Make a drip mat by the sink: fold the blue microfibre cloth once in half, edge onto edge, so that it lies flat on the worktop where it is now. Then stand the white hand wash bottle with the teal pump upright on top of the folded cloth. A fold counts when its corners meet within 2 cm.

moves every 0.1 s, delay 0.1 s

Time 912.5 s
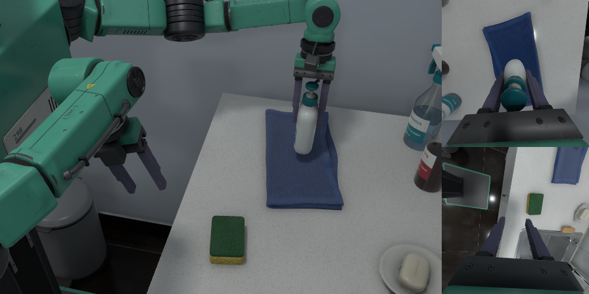C542 R469651393527596509596474490045e436591317 L546668458496598479402500520042e478619486

L498513499
L498508499
L498503500
hold
hold
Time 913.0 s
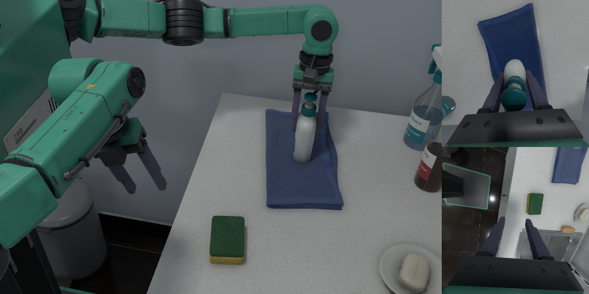C542 R469651393527596509596474490045e436591317 L547674459496598479402500519042e478621486

hold
L498500500500500500527
hold
hold
hold
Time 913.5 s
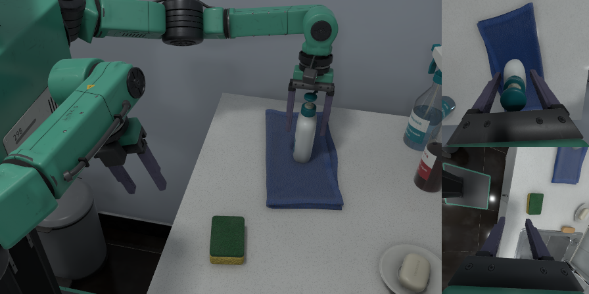C542 R469651393527596509596474490045e436591317 L547675459496598479402500519069e478622486

L498492501
L499481503
L500468506500500500504
L500458508
L499452509500500500506
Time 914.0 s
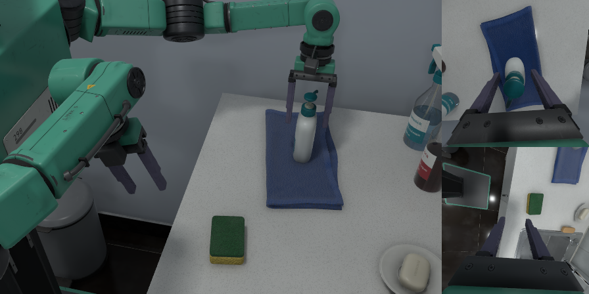C542 R469651393527596509596474490045e436591317 L547668460496598479402500519069e478618486

L498450510
L490453509
L476460508
L469470506
L472479505e489500521
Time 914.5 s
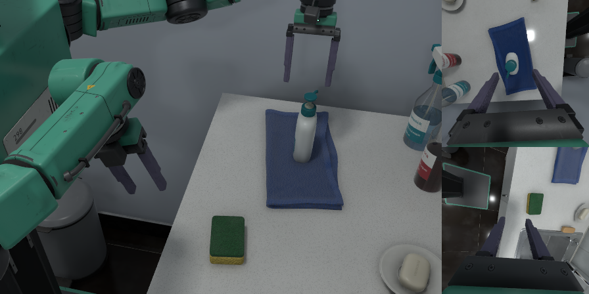C542 R469651392527596510596474490045e436591317 L543644465497598479402501519075e478610491

L481488502500500501500e494497512
Le498497504
L497499498
hold
hold
